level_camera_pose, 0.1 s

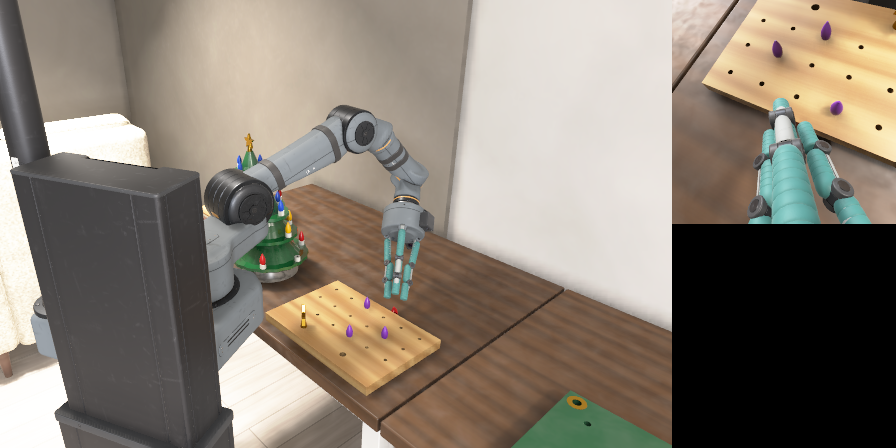R 140 607 994, -15 64 -75, -91 -38 -15, 26. Base. Camera 664, 1 41 91, 100 -1 0
R535652499485564425409462485026 B500500500

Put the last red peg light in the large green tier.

R535652499485564425409461485026
